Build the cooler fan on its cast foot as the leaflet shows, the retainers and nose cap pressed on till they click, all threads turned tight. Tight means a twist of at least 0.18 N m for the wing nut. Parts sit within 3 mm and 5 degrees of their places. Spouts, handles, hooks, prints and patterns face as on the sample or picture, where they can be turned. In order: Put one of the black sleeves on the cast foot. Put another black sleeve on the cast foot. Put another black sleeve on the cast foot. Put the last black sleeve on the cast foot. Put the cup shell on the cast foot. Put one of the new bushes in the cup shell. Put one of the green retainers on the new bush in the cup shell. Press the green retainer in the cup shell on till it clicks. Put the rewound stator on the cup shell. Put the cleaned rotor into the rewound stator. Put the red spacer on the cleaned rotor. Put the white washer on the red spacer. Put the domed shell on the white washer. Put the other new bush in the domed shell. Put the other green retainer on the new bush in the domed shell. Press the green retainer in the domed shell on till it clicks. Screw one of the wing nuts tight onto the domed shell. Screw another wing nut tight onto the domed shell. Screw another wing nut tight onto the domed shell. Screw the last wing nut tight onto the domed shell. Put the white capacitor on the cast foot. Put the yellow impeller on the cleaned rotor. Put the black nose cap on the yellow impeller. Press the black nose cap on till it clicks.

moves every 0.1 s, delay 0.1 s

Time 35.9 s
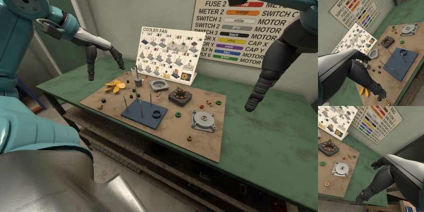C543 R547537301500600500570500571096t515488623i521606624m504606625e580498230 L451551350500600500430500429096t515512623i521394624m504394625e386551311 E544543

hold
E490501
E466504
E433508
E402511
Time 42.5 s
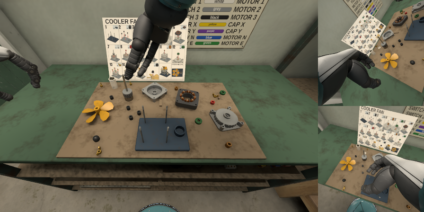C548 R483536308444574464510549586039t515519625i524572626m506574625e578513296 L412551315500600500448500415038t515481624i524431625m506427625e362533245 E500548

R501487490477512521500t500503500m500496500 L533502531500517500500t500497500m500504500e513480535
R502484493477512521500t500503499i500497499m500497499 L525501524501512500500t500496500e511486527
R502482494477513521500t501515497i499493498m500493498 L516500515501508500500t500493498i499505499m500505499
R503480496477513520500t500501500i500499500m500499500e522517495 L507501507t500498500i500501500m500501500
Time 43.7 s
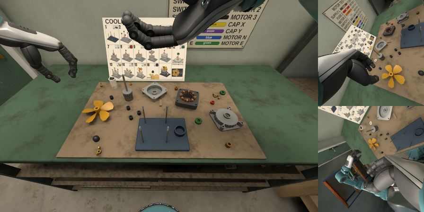C548 R489506309406467491467594506030t515524624i523569625m506569625e603533289 L426552328500600500429500429026t515474625i524433625m506433625e367527258 E500548

R520478518476512519500
R522480519476511519500
R524482521475511519500
R527484523475511519500
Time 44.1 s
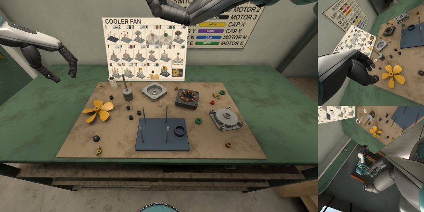C548 R499496318419445522441579482030t515524624i523569625m506569625e609537284 L426552328500600500429500429026t515474625i524433625m506433625e367527258 E500548

R529486524476512519500
R531489525476512519500
R532492526476512519500
R534496526475511519500
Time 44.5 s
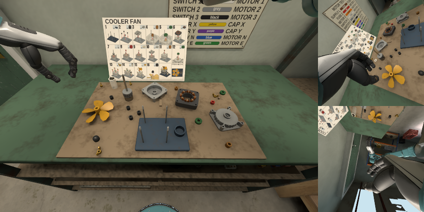C548 R512490329442439555419551471030t515524624i523569625m506569625e616535276 L426552328500600500429500429026t515474625i524433625m506433625e367527258 E500548

R535498525475511520500
R536502525475512519500
R537505525476512519500
R539509524476513519500
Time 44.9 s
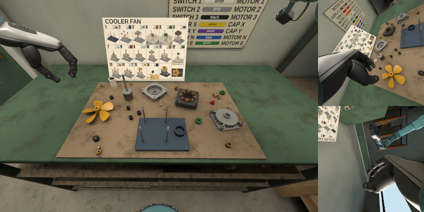C548 R527491341469452582405516474030t515524624i523569625m506569625e622527265 L426552328500600500429500429026t515474625i524433625m506433625e367527258 E500548

R540514524475513519500
R540518522475513519500
R539522520475513518500
R537525517474513518500e503492486
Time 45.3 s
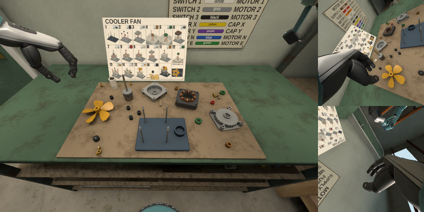C548 R545498351495479598402482491030t515524624i523569625m506569625e624520256 L426552328500600500429500429026t515474625i524433625m506433625e367527258 E500548

R536527514474513518500e504497488
R534532511474513517500e504502491
R533534508474513517500e505506492
R530536504473512516500e504507494
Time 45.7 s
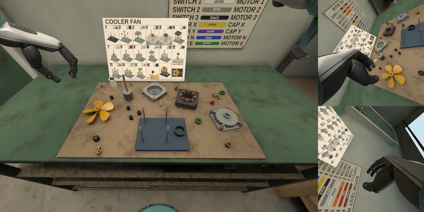C548 R561511356515516598410460520030t515524624i523569625m506569625e626521252 L426552328500600500429500429026t515474625i524433625m506433625e367527258 E500548

R527537499472512516500e504509496
R523538494471511515500e504510497
R519539491471510514500e502507499
R514539486470509513500e501503499
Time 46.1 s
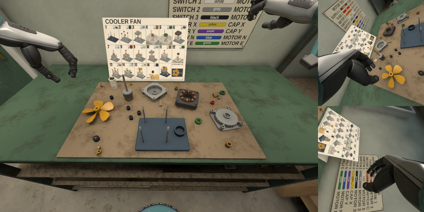C548 R572528355522556580426456551030t515524624i523569625m506569625e627524251 L426552328500600500429500429026t515474625i524433625m506433625e367527258 E500548

R509537482469508512500
R504534476469505511500
R499530472469502510500
R494524470470498509500
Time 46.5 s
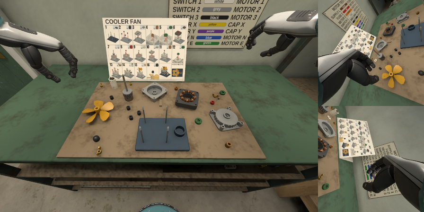C548 R575544345516587546438472573030t515524624i523569625m506569625e627524251 L426552328500600500429500429026t515474625i524433625m506433625e368527258 E500548

R491518470472496508500
R489511472476494507500
R490506476481493505500
R492502482486493504500
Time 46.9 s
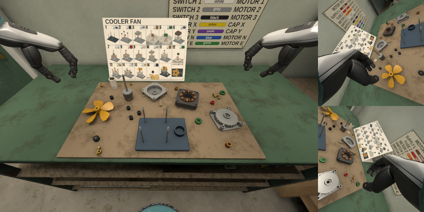C548 R571551332504599512435493576030t515524624i523569625m506569625e626523253 L426552328500600500429500429026t515474625i524433625m506433625e367527258 E500548

R494501487490494503500
R496500494
R498500498498499501500
Re499496499
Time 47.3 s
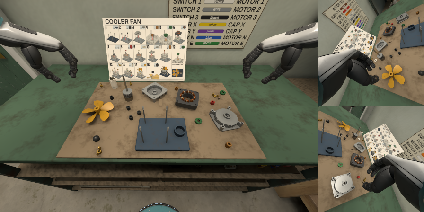C548 R569552327500600500430500571030t515524624i523569625m506569625e626523254 L426552328500600500429500429026t515474625i524433625m506433625e367527258 E500548

hold
hold
hold
hold
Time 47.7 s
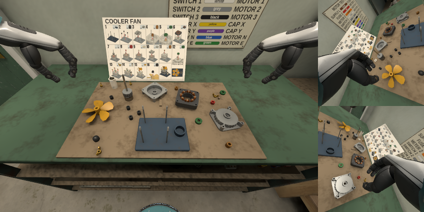C548 R569552326500600500430500571030t515524624i523569625m506569625e625521253 L426552328500600500429500429026t515474625i524433625m506433625e367527258 E500548

L499500499
L496499499
L493498498500499501500
L490498497e498496492
L488497495501498502500e497495489
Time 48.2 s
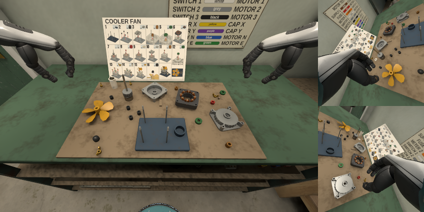C548 R569552327500600500430500571030t515524624i523569625m506569625e625521253 L423551327499600500430499429026t515474625i524433625m506433625e367527257 E500548

L485496494501497502500e496497487
L483496493500497502500e496498487
L481496493500497502500e496500487
L480496491500496502500e496499485
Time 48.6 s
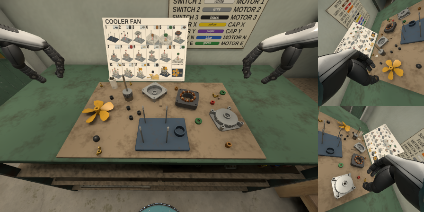C548 R569552327500600500430500571030t515524624i523569625m506569625e625522253 L416550325496600501433498426026t515474625i524433625m506433625e365526251 E500548

L479497489500496502500e496500484
L479497488500496501500e495503482
L479499487499496500500e495507483
L480500487499497500500e496507484
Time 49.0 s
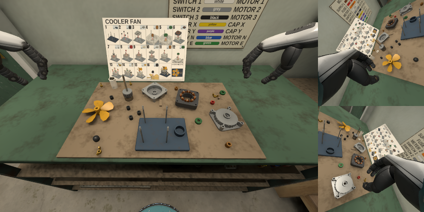C548 R569552327500600500430500571030t515524624i523569625m506569625e625522253 L407549320495600500437497422026t515474625i524433625m506433625e363528244 E500548

L481501487499498499500e496509484
L484502487499498498500e496513485
L487503486499499497500e497516488
L490505487499501497500e497517491
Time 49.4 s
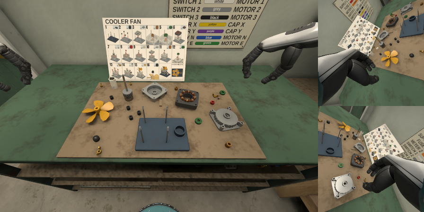C548 R569552327500600500430500571030t515524624i523569625m506569625e625522253 L400550314498600499439498421026t515474625i524433625m506433625e361533238 E500548

L494506489499502496500
L498507490499503496500
L502507492500504496500e500515497
L506506494500506496500
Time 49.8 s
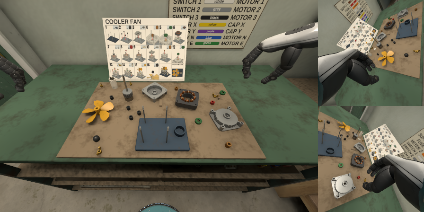C548 R569552327500600500430500571030t515524624i523569625m506569625e625522253 L400552310503600499436501423026t515474625i524433625m506433625e361540236 E500548

L509505496499507496500
L512504497499508496500
L514504498500509497500e500498502
L516503499501510498500e501493502
